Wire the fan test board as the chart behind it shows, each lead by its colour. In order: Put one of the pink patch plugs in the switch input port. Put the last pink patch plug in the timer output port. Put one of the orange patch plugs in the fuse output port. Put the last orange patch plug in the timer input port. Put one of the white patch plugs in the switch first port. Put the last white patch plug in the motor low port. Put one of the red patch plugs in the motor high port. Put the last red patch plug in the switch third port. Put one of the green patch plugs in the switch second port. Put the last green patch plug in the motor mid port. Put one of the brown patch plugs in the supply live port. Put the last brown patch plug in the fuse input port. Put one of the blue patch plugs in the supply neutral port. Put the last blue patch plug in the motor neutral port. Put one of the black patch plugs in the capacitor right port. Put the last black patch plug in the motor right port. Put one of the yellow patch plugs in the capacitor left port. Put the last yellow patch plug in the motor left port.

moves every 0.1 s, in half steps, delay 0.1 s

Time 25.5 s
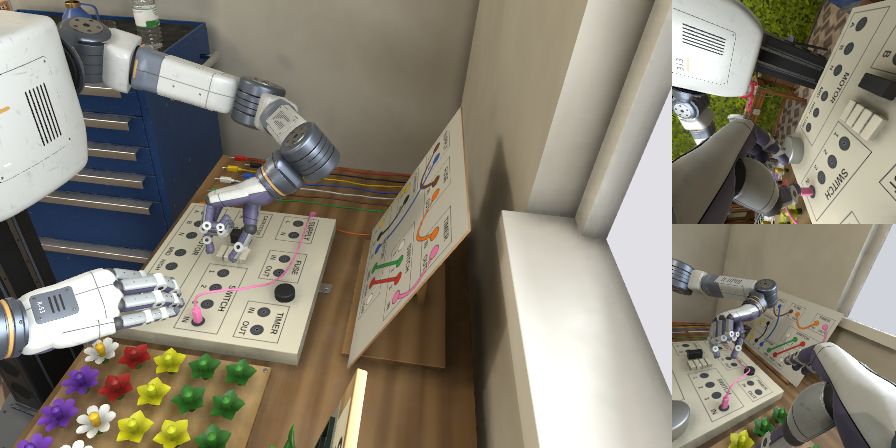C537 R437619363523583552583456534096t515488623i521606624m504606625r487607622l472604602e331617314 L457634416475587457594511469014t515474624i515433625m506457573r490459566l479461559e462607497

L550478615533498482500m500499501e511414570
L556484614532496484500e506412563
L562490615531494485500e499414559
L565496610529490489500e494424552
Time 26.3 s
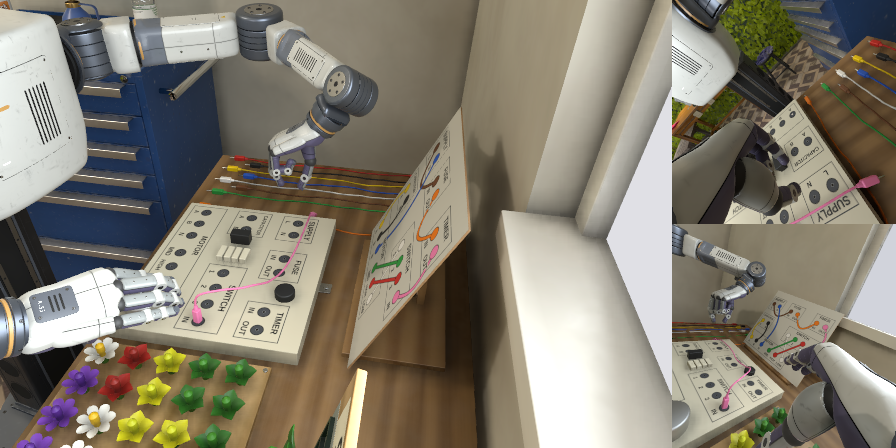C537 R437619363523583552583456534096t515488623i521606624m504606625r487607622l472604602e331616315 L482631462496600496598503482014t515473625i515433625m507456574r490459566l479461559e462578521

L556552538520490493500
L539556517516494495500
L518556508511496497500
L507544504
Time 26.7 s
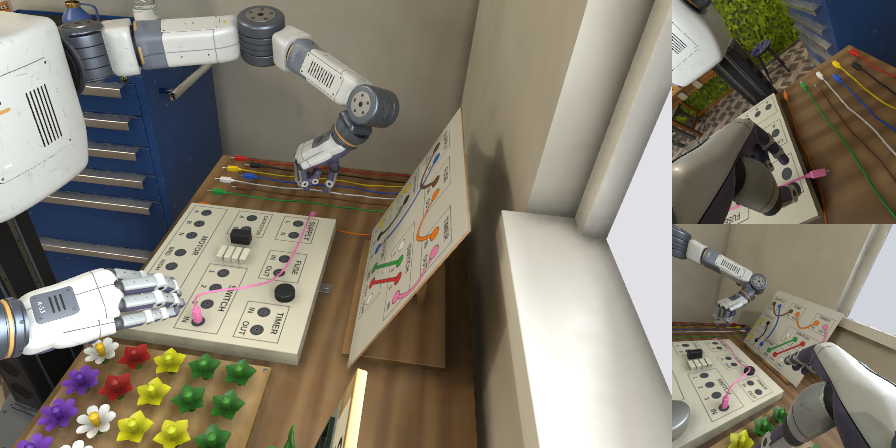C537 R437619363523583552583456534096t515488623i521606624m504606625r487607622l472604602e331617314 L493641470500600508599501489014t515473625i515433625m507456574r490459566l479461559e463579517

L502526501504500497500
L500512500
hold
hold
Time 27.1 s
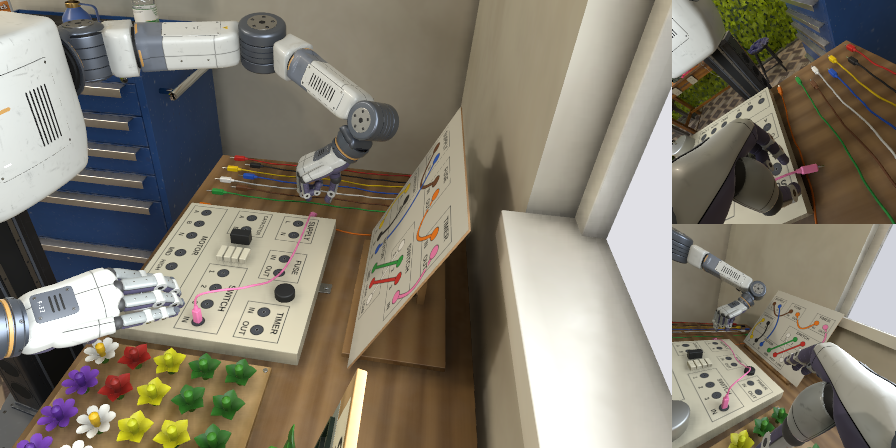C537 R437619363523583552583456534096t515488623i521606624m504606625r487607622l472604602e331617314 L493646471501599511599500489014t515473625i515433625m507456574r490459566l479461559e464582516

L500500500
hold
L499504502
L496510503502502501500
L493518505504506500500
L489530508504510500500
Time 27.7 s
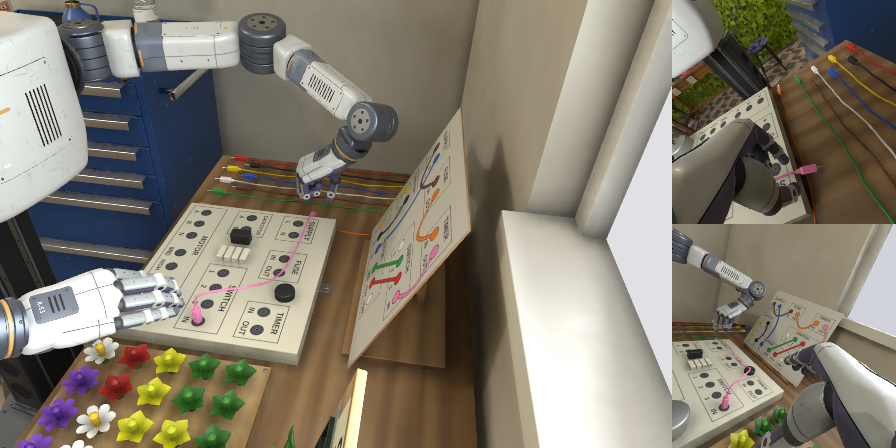C537 R437619363523583552583456534096t515488623i521606624m504606625r487607622l472604602e331617314 L493647471501599511599500489014t515473625i515433625m507456574r490459566l479461559e464583516

L487538511504510500500e499508502
L487540511505510498500
L491536509
L493530505503504499500
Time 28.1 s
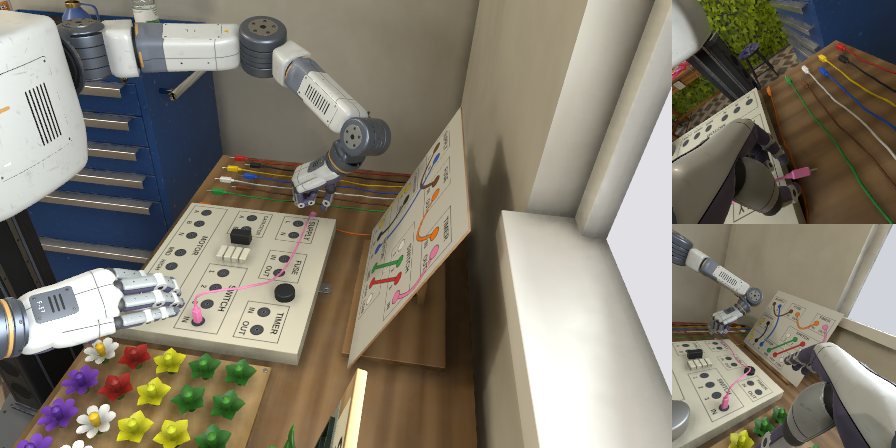C537 R437619363523583552583456534096t515488623i521606624m504606625r487607622l472604602e331616314 L491654473502599514598500482014t515473625i515433625m507456574r490459566l479461559e464585516

L498520503
L500512500
L500506500t500494500i500505500
L500506500
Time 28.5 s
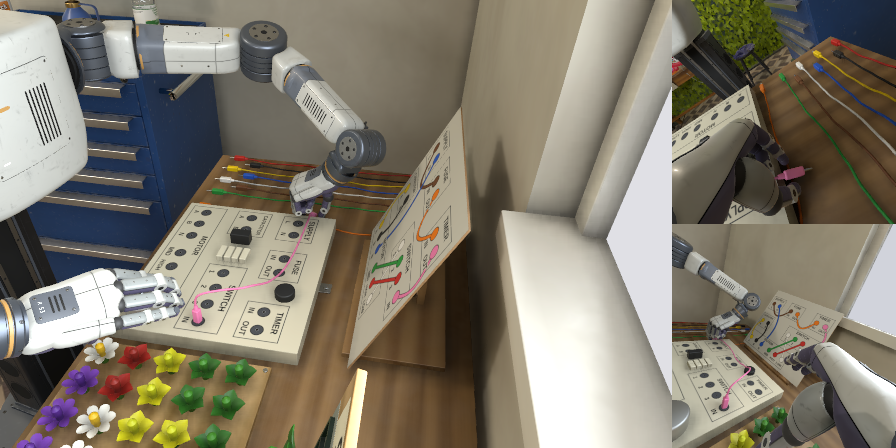C537 R437619363523583552583456534096t515488623i521606624m504606625r487607622l472604602e331616314 L490658474503599516598500480014t515473625i515433625m507456574r490459566l479461559e464587516

Lt500494500i501505500
L500504500t500495500i501505500
Lt500495500i501505500
Lt499495500i500505500
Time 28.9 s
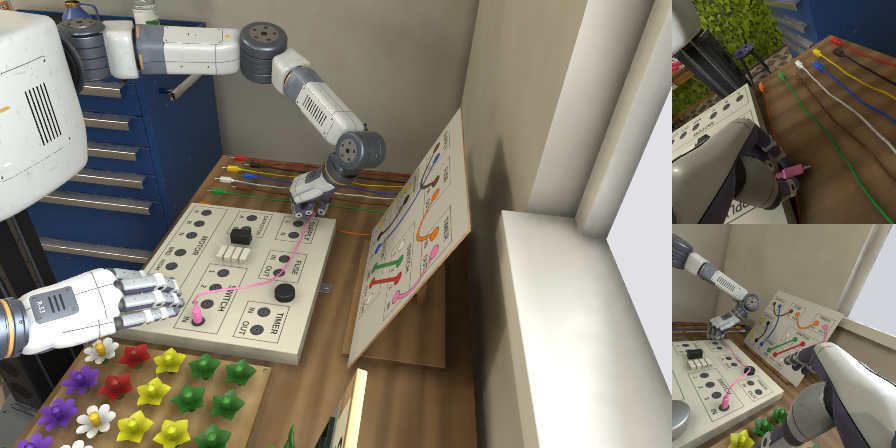C537 R437619363523583552583456534096t515488623i521606624m504606625r487607622l472604602e331616314 L490659474503599516598500480004t515467625i516439626m507456574r490459566l479461559e464587515

Lt500496499i500504499
Lt501489496i502511496m500500498r500500498l500500499
Lt502482493i503518493m500500497r500500497l501500497
Lt502480492i503519492m500500497
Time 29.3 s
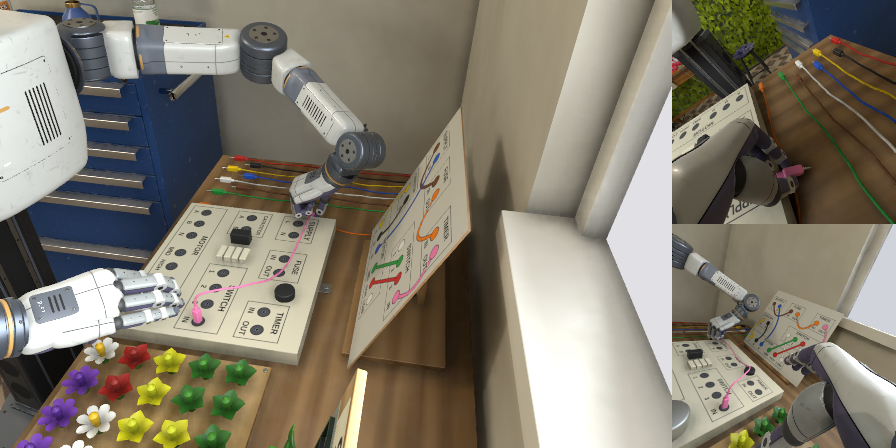C537 R437619363523583552583456534096t515488623i521606624m504606625r487607622l472604602e331616314 L490659474503599516598500480001t515464625i516441626m507456574r490459566l478461559e464587515

Lt502480492i504520492m500500497r500500497l501499497
Li504520492m500500497r500500497
Lm500500497l500500498
Li498521491m500500497r500500497l500500498
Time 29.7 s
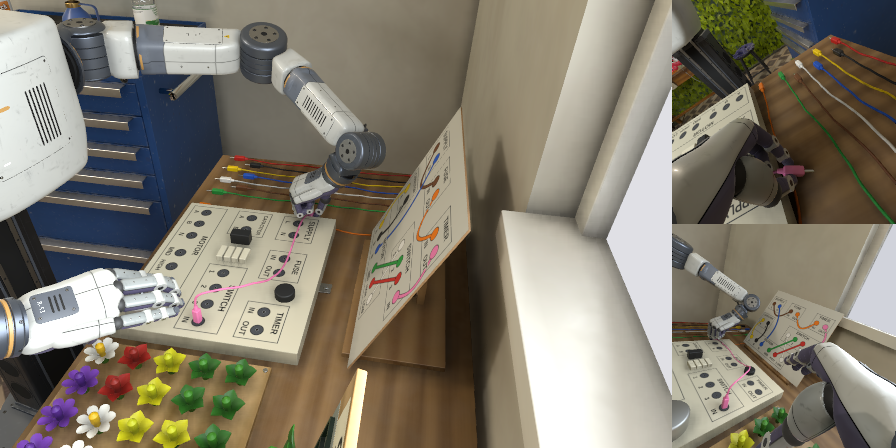C537 R437619363523583552583456534096t515488623i521606624m504606625r487607622l472604602e331616314 L490659474503599516598500480000t514462624i522442626m507456570r490459562l479460555e464587515

Lt505483494m500500497l500500498
hold
Lt507482494m500500497r500499498l500499498
hold
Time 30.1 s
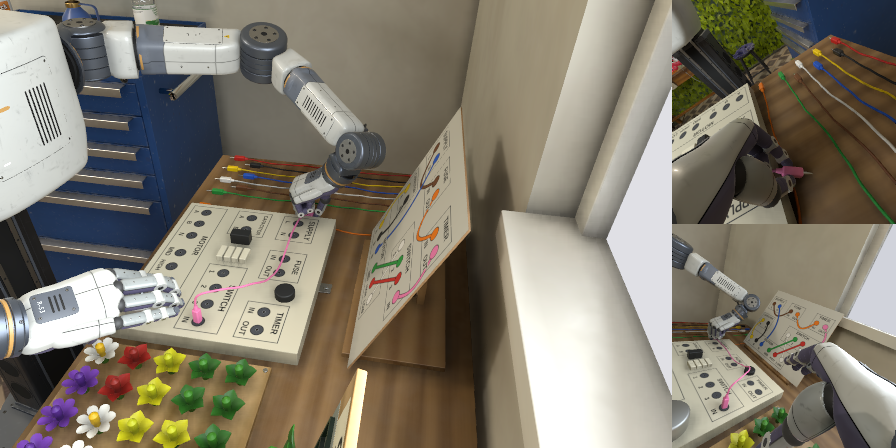C537 R437619363523583552583456534096t515488623i521606624m504606625r487607622l472604602e331616314 L490659474503599516598500480000t513462624i518442626m507456566r490460559l479460553e464587515

hold
Lt505480492m500499498r499499499l500499499
hold
hold
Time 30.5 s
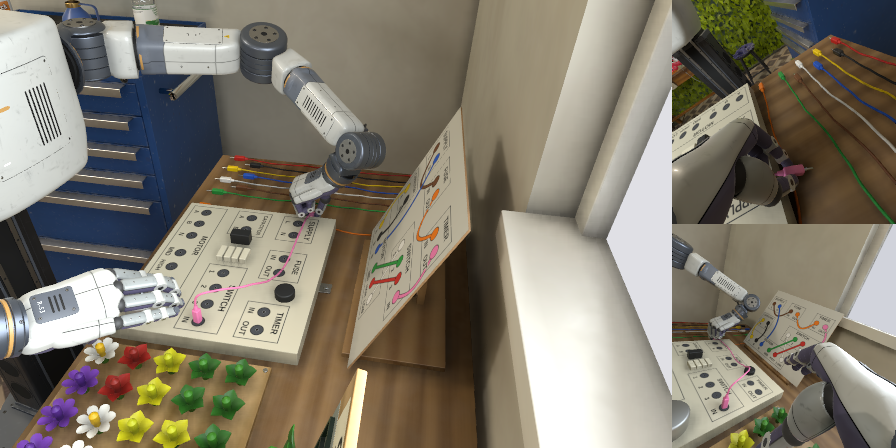C537 R437619363523583552583456534096t515488623i521606624m504606625r487607622l472604602e331616314 L490659474503599516598500480000t516463625i518442626m507456564r490459557l478459551e464587515

Li501520491r500499499
L500498500t504475489i503526488
L500494500499500502500t503471486i506529485
L500482500495500502500
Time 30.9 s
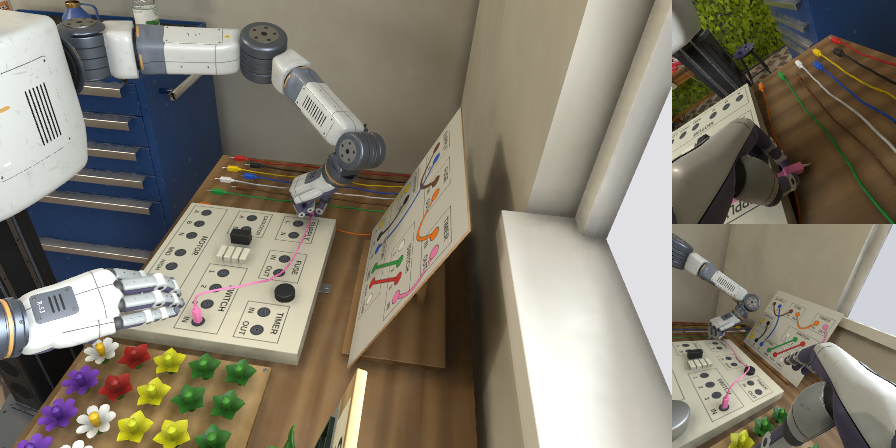C537 R437619363523583552583456534096t515488623i521606624m504606625r487607622l472604602e331616314 L490659474503599516598500480000t519463624i516442625m507455562r490457556l478458551e464587515

L500464500487500502500i506530485
L498446495480500503500
L496428479472500505500e492470530
L491420463466500504500e493470526
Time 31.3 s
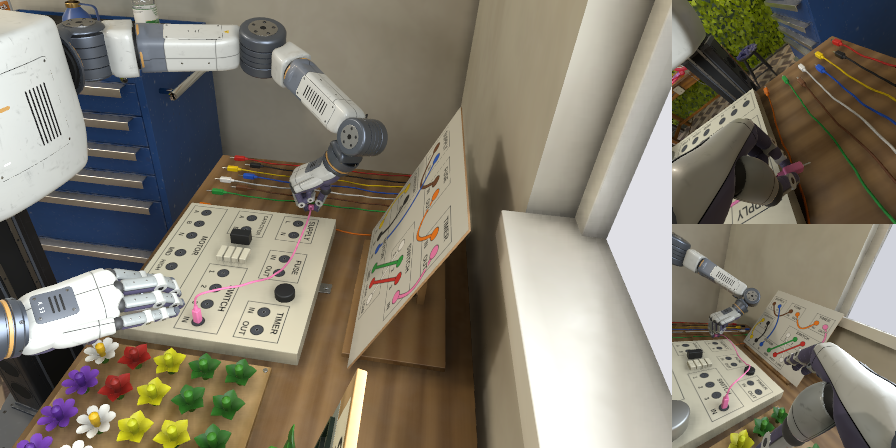C537 R437619363523583552583456534096t515488623i521606624m504606625r487607622l472604602e331616314 L490653473501600508598500480000t519462624i516442626m507455562r490457556l478458551e463585519

L488418440461498504500e496476516
L482426421460498503500t500472486i506530484e500486504
L478442405462496502500e503492490
L476460395462496502500e506500481
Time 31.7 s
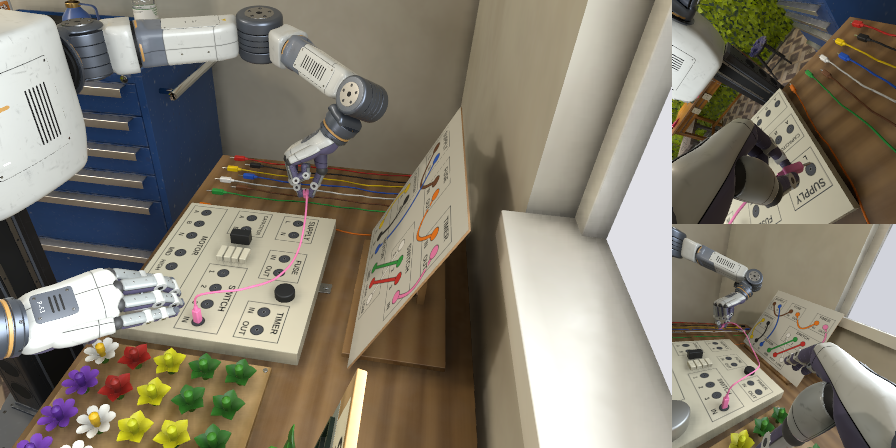C537 R437619363523583552583456534096t515488623i521606624m504606625r487607622l472604602e331616315 L487637461499598482598497481000t519462624i516442626m507455562r490457556l478458551e462580523

L474478387464494503500e508512473
L474488382464494503500e509518468
L473498380465492506500e510524462
L473504380465490506500
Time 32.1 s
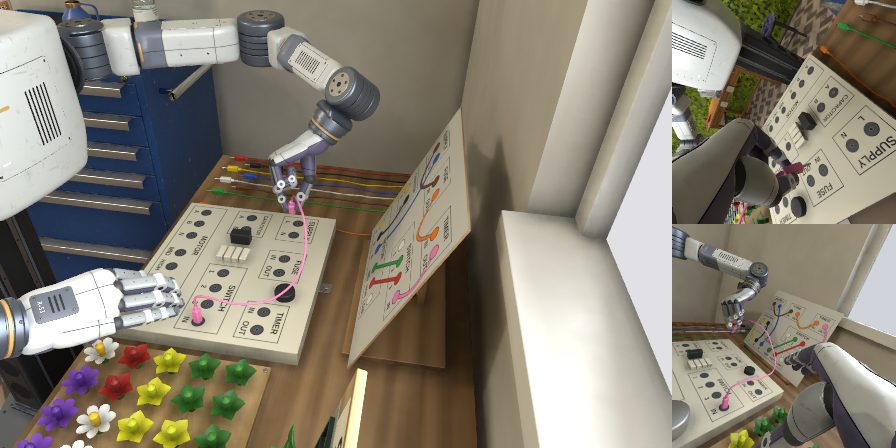C537 R437619363523583552583456534096t515488623i521606624m504606625r487607622l472604602e331616314 L482630438499591458599495486000t518462624i516442625m507455562r490457556l478458551e463581518

L472508379467490506500
L473512380467490506500t499472487i506530484e504544452
L475520385468488507500e502544451
L478532396470488508500e500548452
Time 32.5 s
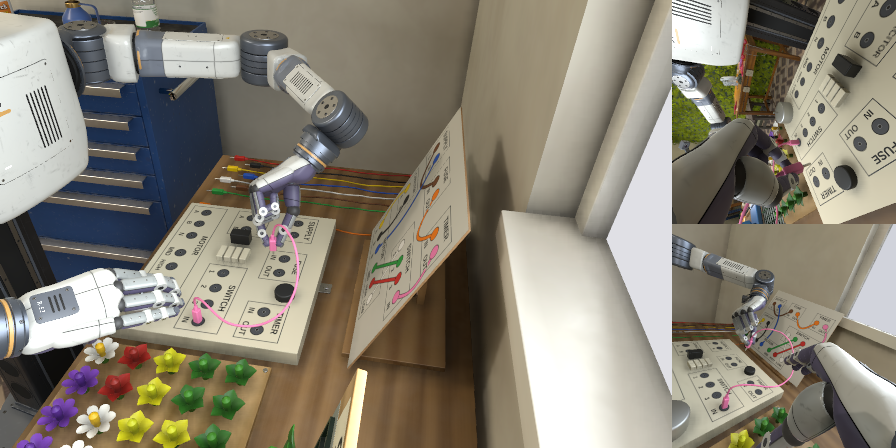C537 R437619363522583552583456534096t515488623i521606624m504606625r487607622l472604602e331617314 L476631412498579438600497493000t518462624i516442625m507455562r490457556l478458551e465589508

L481548416477490508500e496554459
L486554439484494505500e493548468
L491558467490496501500e494542478
L496550486e494530490
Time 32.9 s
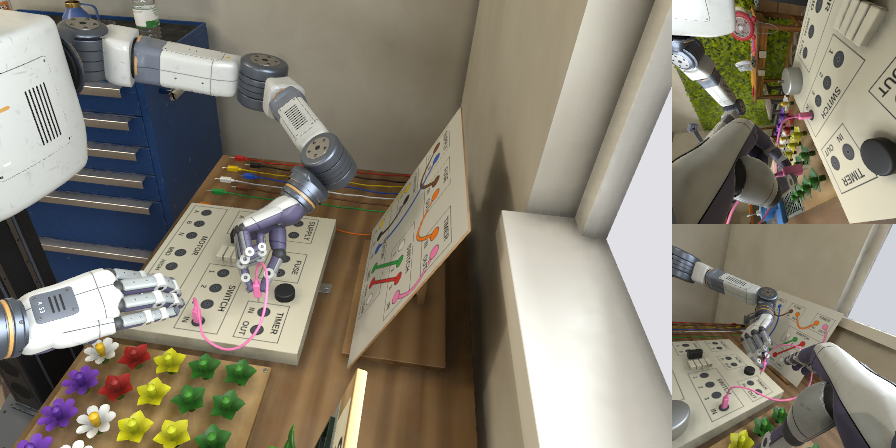C537 R437619363523583552583456534096t515488623i521606624m504606625r487607622l472604602e331616314 L472638394499568426600502500000t515462624i516442625m507455562r490457556l478458551e464598499

L499536497
L502520501
L500510500t504472487
hold
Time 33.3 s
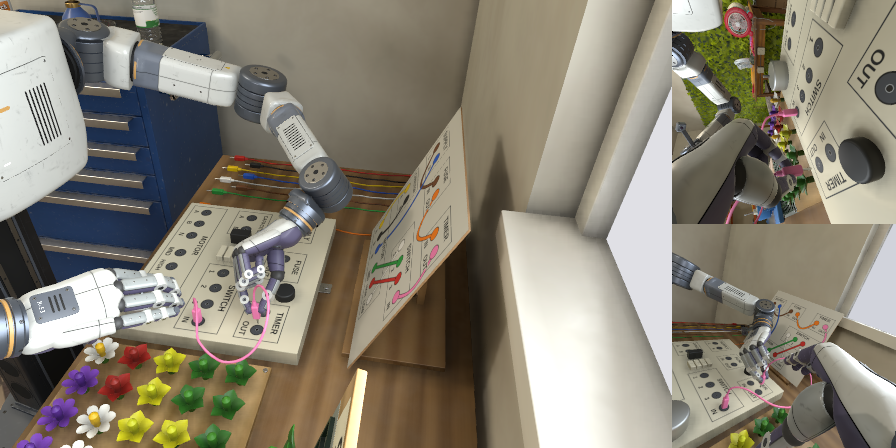C537 R437619363523583552583456534096t515488623i521606624m504606625r487607622l472604602e331616314 L472646392499566425600502501000t514462624i516442625m507455562r490457556l478458551e463603498

hold
hold
hold
hold
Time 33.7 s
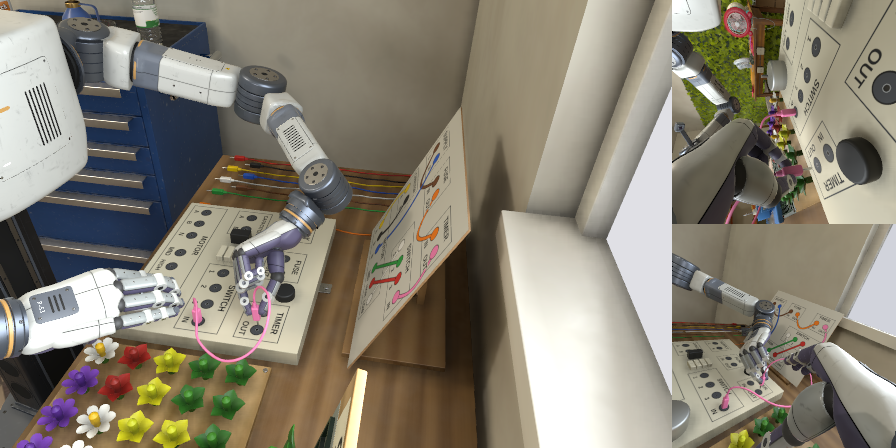C537 R437619363523583552583456534096t515488623i521606624m504606625r487607622l472604602e331616314 L472646392499566425600502501000t515462624i516442625m507455562r490457556l478458551e463603498

L500506500501500507500
L500510500500500512500
L501514498501500510500
L501512498
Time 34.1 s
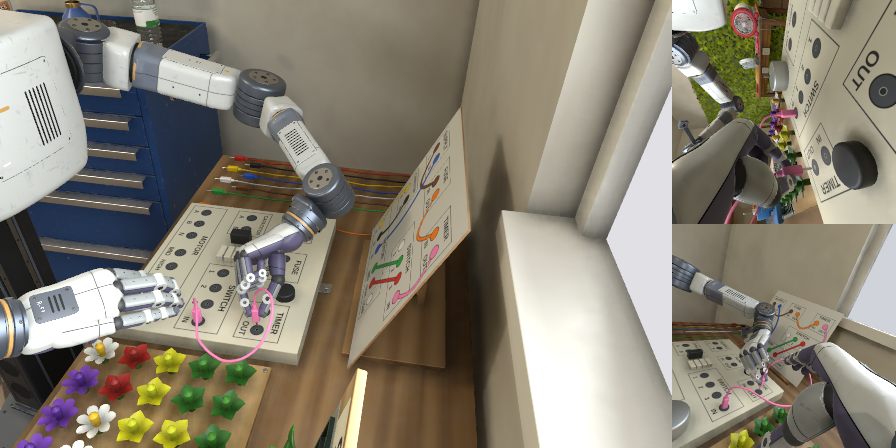C537 R437619363523583552583456534096t515488623i521606624m504606625r487607622l472604602e331616314 L471648392496566425600507501000t515462624i516442625m507455562r490457556l478458551e463604497

L501510498
L500510500
hold
hold
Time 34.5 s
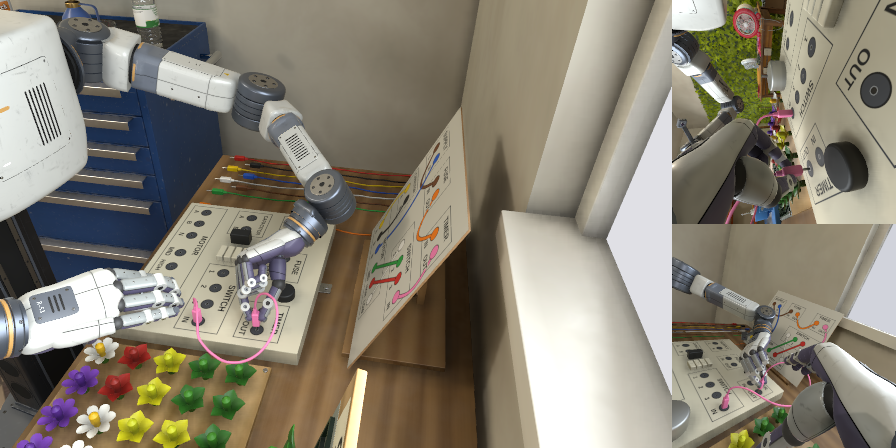C537 R437619363523583552583456534096t515488623i521606624m504606625r487607622l472604602e331616314 L471650392495566425600508501000t515462624i516442625m507455562r490457556l478458551e462606496

hold
L502508501
L502512501501500503500
L502514501500500509500
L503516502500500516500
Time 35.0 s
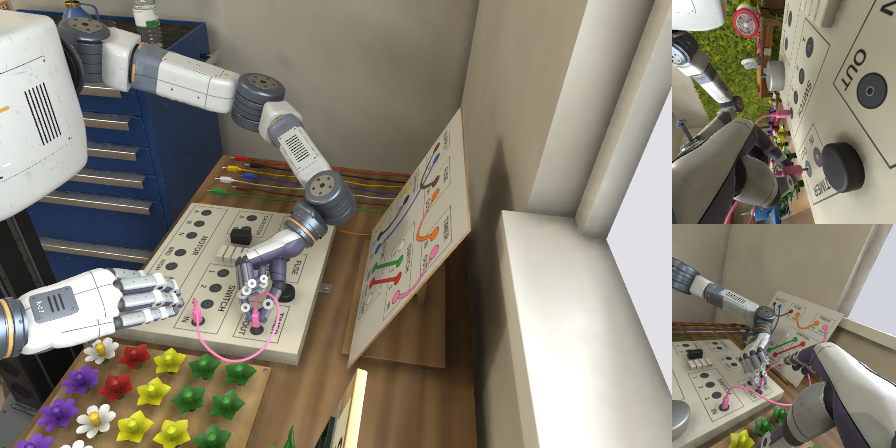C537 R437619363523583552583456534096t515488623i521606624m504606625r487607622l472604602e331616314 L471650392495566425600508501000t514462624i516442625m507455562r490457556l478458551e462606495

L503520502501500519500
L503516499500500516500e490528481
L502516501501500510500t507473488
hold
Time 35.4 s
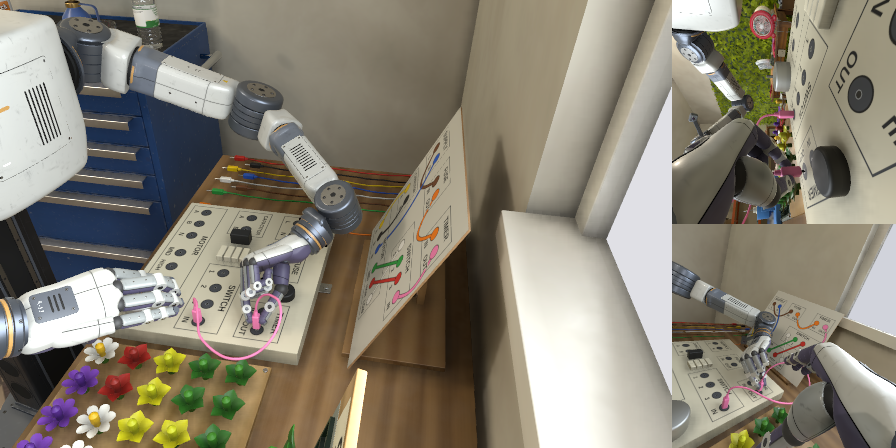C537 R437619363523583552583456534096t515488623i521606624m504606625r487607622l472604602e331616314 L472652392488565425598519501000t512462623i516442625m507455562r490457556l478458551e461610493

hold
Lt509473488
hold
L500508500t505486495i503516494
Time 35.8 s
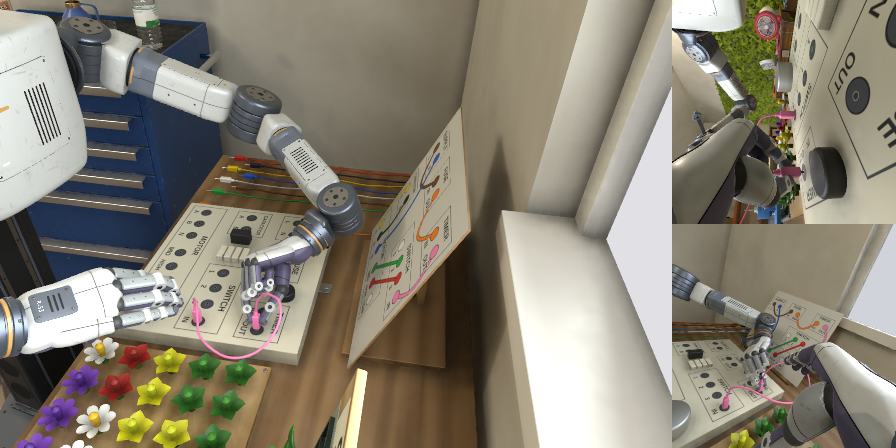C537 R437619363523583552583456534096t515488623i521606624m504606625r487607622l472604602e331616314 L472652392486564425598521501000t511462623i516442625m507455562r490457556l478458551e460611492

L500504500502500501500t499500500i500501500
L500496500t500502500i500498500e497508501
L499490497503500499500t500504500i499496500e498506499
L497480496505502496500t501504500e501496498
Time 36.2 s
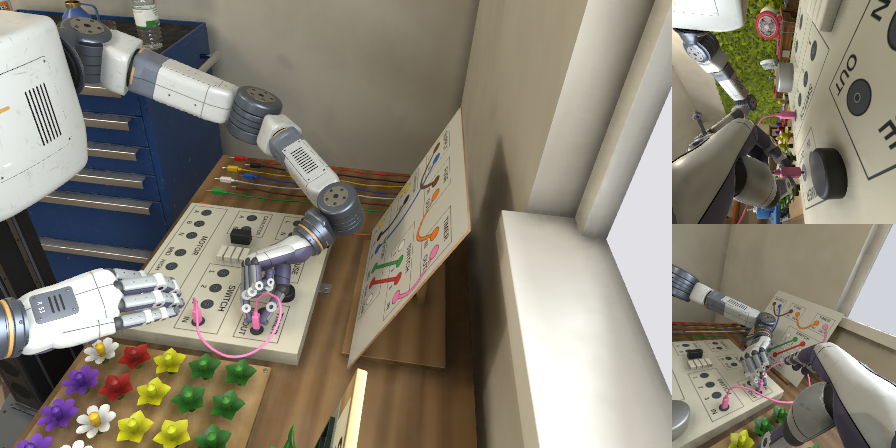C537 R437619363523583552583456534096t515488623i521606624m504606625r487607622l472604602e331617314 L472652392486565425598522501002t511464624i516439626m507455562r490457556l478458551e460612492

L497474496506502494500
L497478496505502496500t505497500i501506499m500501512r500502510l501503509
L499488497504500497500t505488497i502514496m500502509r500502508l501503507
Lt503497500i501505499m499501509r500501508l500502507
